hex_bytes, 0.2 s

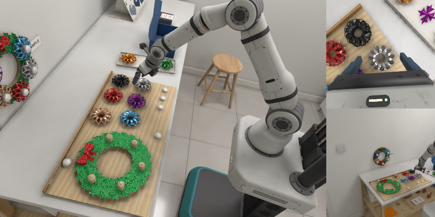R 3 723 891, -27 93 25, 68 0 73, 106. Camera 1591, 11 72 69, 99 -14 0

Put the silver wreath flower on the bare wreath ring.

79480A8B5800800800095
